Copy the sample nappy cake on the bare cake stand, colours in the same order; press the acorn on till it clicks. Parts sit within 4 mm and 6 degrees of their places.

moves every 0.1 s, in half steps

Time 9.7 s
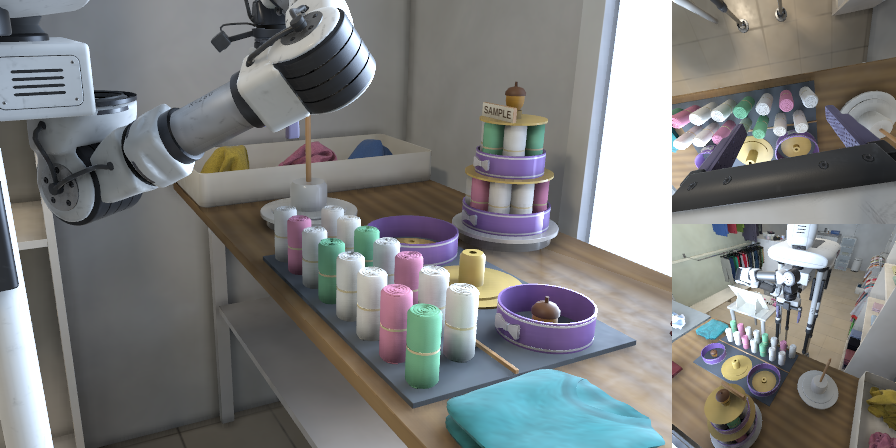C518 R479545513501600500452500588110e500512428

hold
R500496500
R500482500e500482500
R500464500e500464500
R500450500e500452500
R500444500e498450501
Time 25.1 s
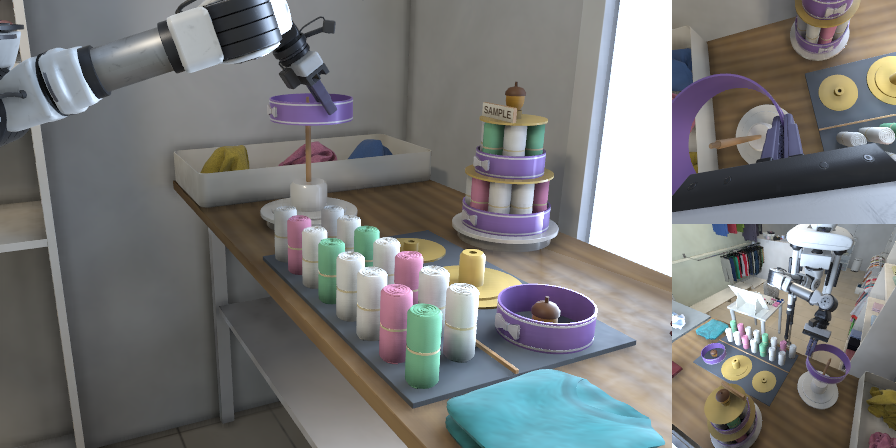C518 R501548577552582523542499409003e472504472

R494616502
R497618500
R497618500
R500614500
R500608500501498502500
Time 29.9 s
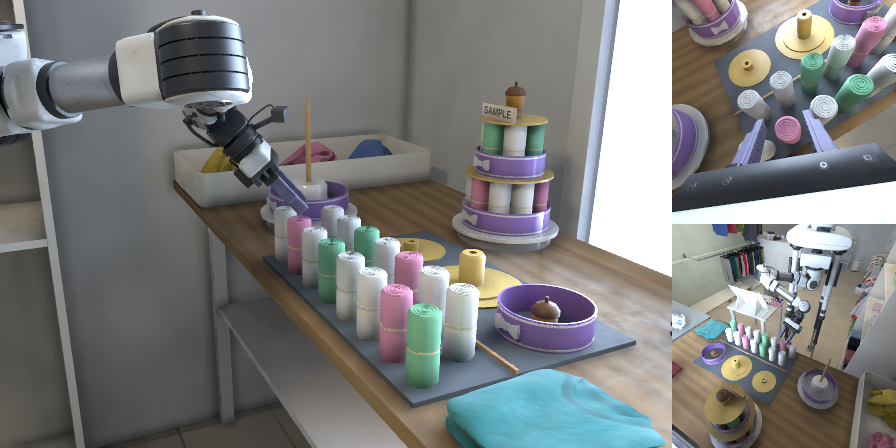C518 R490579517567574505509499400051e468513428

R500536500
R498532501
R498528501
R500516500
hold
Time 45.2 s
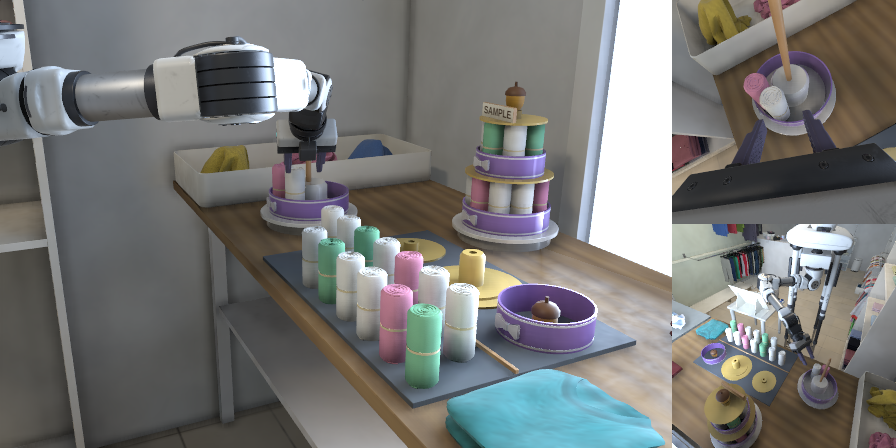C518 R488574570494574567599499510051e473519442

R526504450500538500500
R523504449500538500500
R523506449500538500500
R523506449498538501500e478446479
R523504449498536501500e482474471
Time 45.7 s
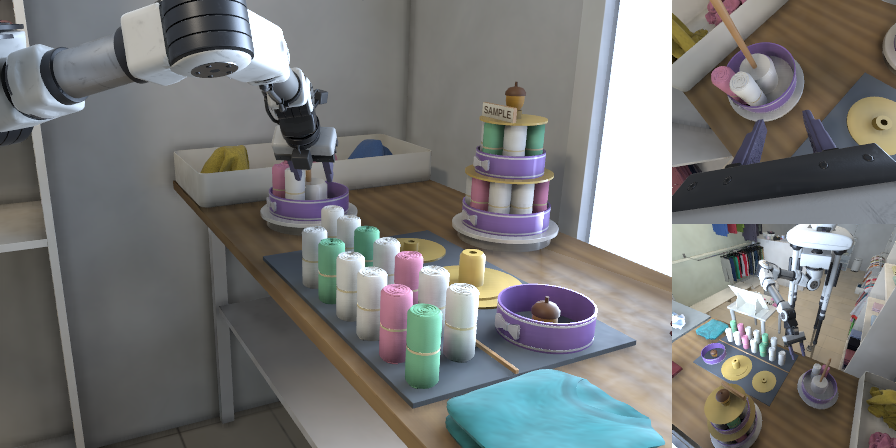C518 R493575558514574566598499480051e468503434

R523504449500538500500e488506462
R524504448500538500500e490526455
R524504448500538500500e490522463
R524504448500538500500e490516468
R523504449499538498500
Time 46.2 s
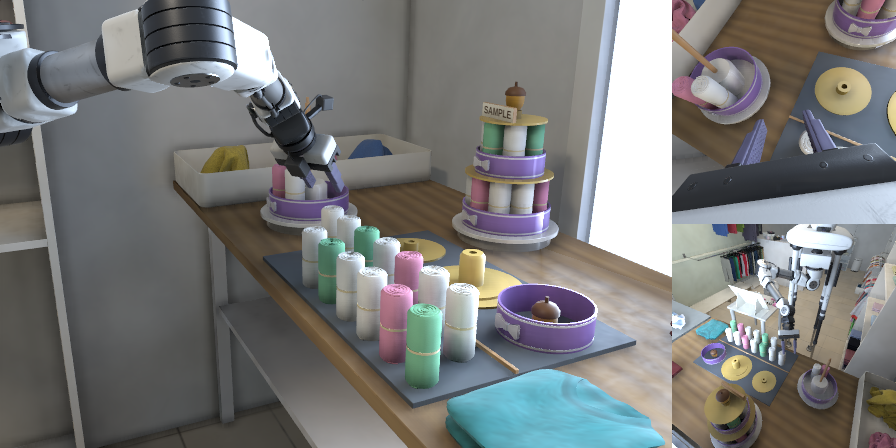C518 R500576544536574557585499447051e465506425

R521504450499536498500
R518502460500528500500
R512502472500520500500
R505502487
hold
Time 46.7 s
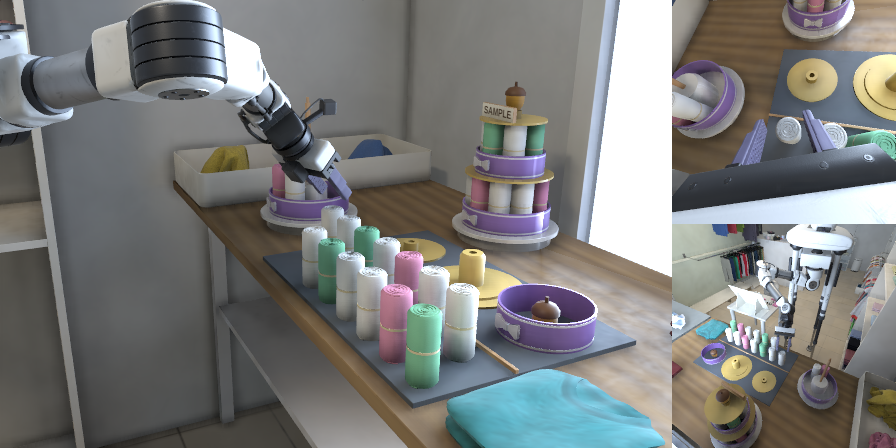C518 R504576535548574547571499430051e463509420

hold
R500512500
R500524500498502501500
R500534500
R500534500
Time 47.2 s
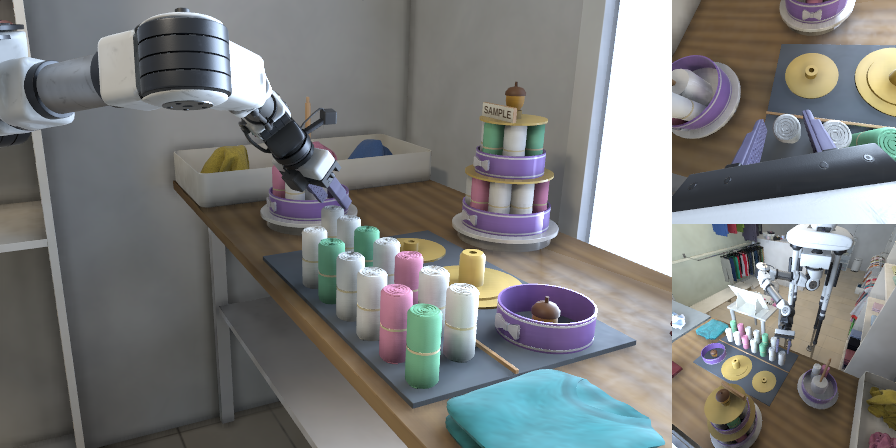C518 R504582535548574546570499429051e464512421

R500532500e506520501
R500528500e505514504
hold
R500506500
hold
R500500500500500500479
R500500500
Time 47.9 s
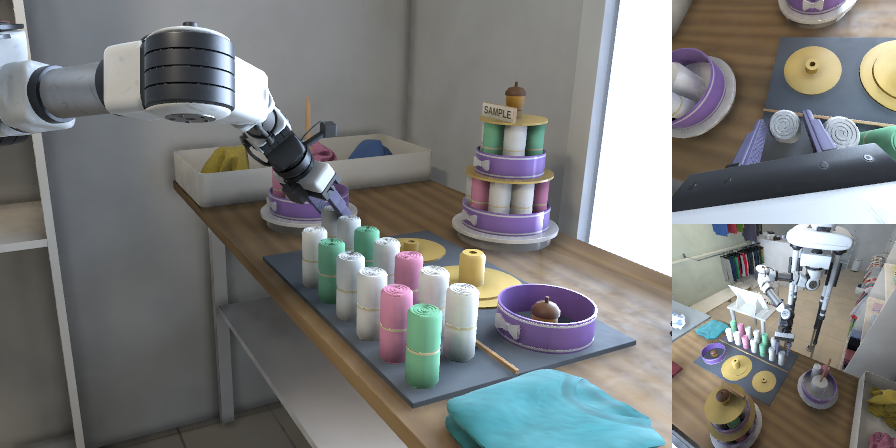C518 R504586535548574546570499429051e465515422

hold
hold
hold
hold
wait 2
R499484506
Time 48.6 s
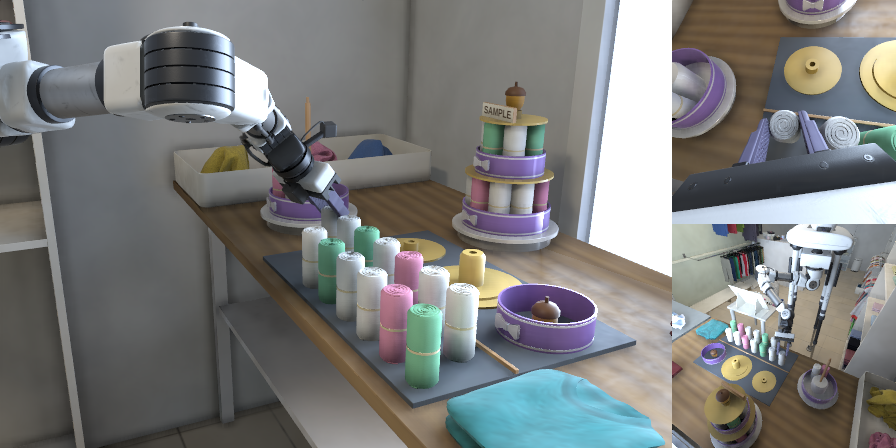C518 R504586535548574546570499429040e465515422

R497466517500504500500
R492446537500512500500
R489436557500518500500
R487432571500524500500e524462586
R487432578500526500500
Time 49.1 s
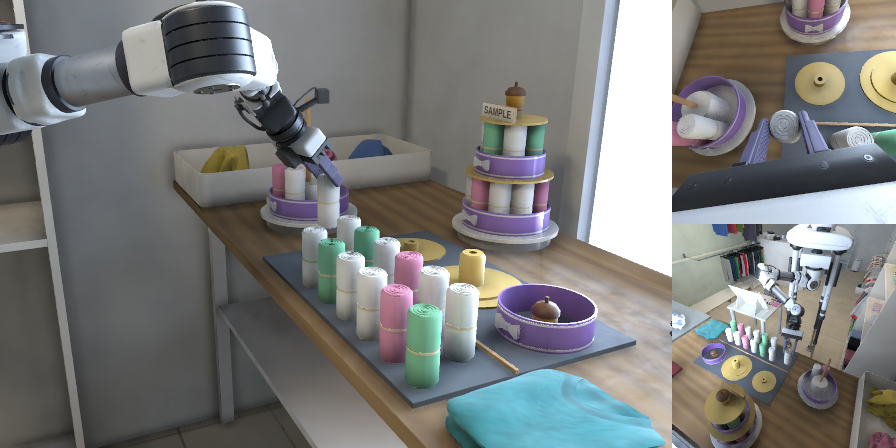C518 R501571547554574540560499420040e469509433

R485434582499526498500
R483436583499526498500
R482438584500528500500
R483440586500528500500
R481446587500528500500e502502619
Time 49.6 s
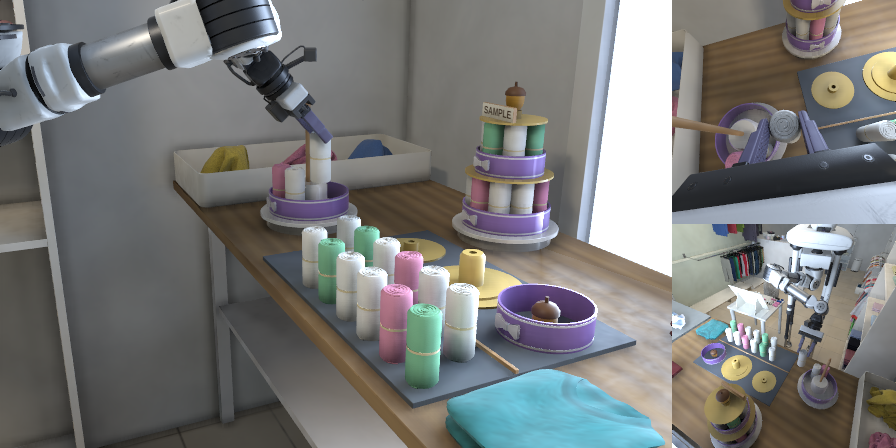C518 R497557567561575527541499409040e472501461

R483454583500526497500e495510614
R487478564502522499500
R491496543502514499500
R495504521500508500500
hold
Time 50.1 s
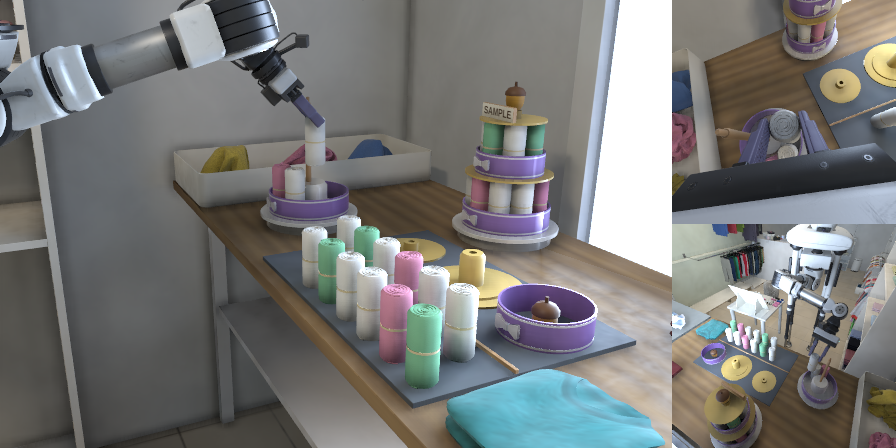C518 R494551581565574517526500403040e470503481

hold
hold
R500508500
R500520500500498500500
R500530500
R500534500
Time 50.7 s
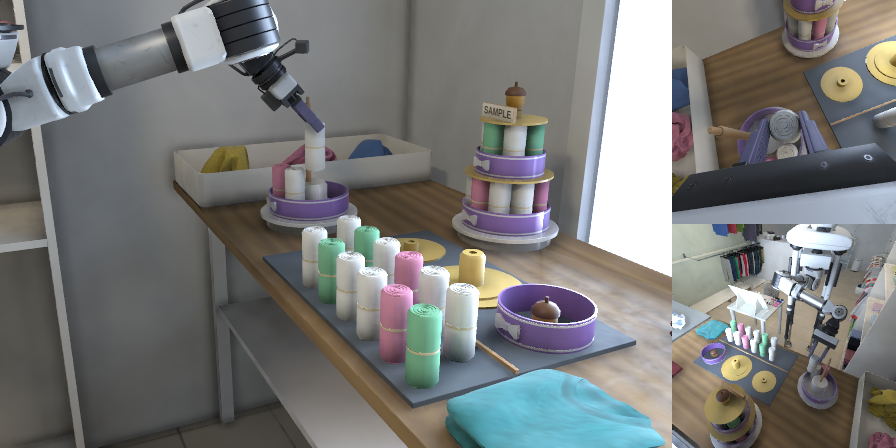C518 R494554581565574517526500404040e471504482

R500546500
R498560501
R500570500
R500570500
R499560498
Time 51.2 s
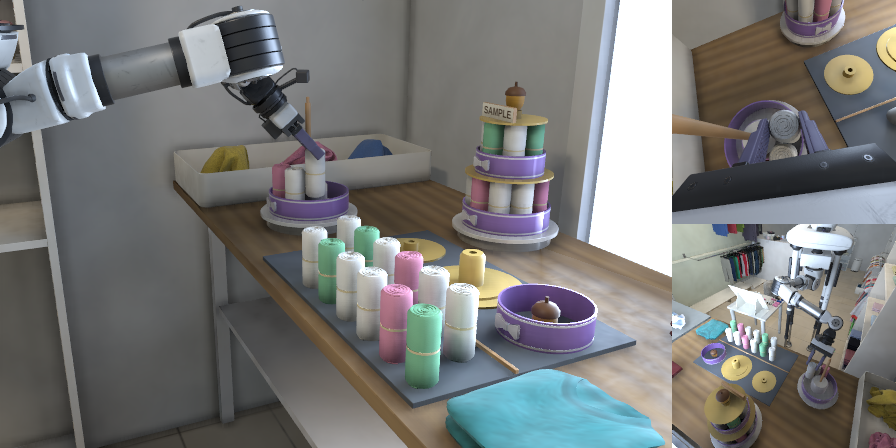C518 R494570581565574517526500404040e472512483

R499550498
R500536500
R500526500500500500510
R500514500500500500507
hold
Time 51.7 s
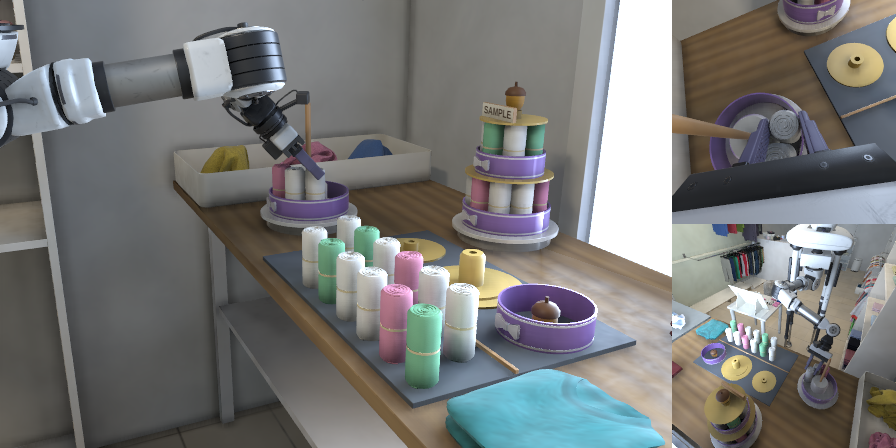C518 R494579581565574517526500403045e473517484

hold
hold
hold
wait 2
R500482500
R502462496
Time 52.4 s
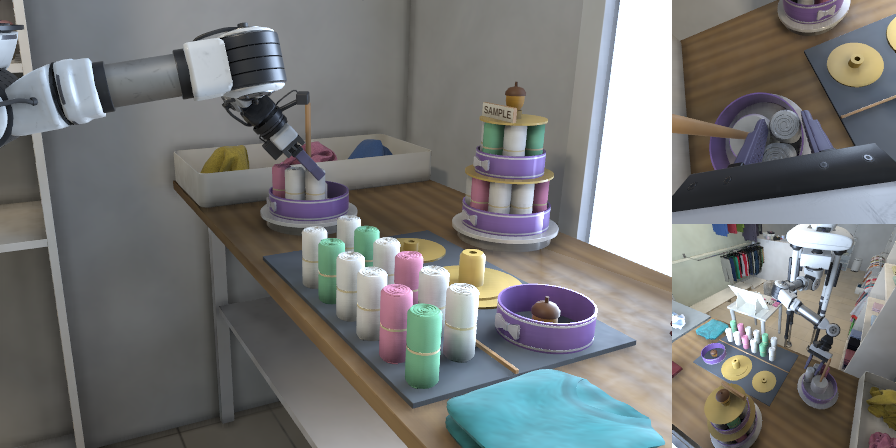C518 R494578581565574517526500404047e473516484

R511450470500498500500
R521452440500494500500
R533468415500492500500
R536488403501492502504
R537502397500490500500
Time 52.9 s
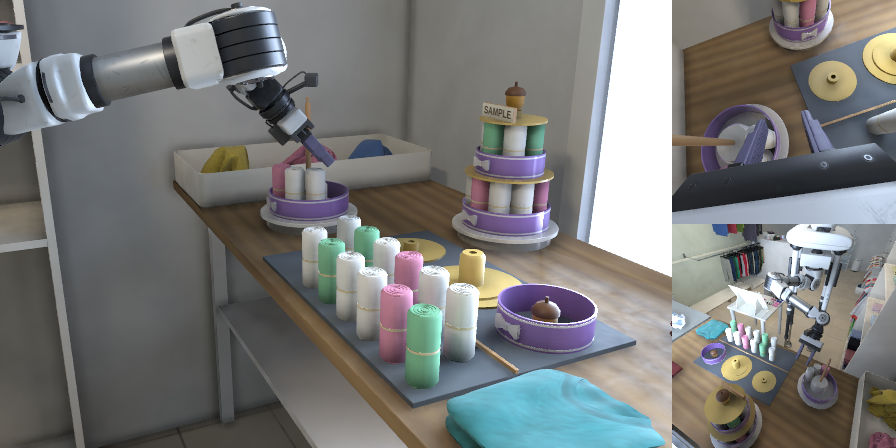C518 R500568566564574521531500405047e474510465

R538508394500490500500
R538510394500490500500e483494384
R538510394500490500500e475494383
R537508397500490500500e469496387
R536510396500492500500e462502392
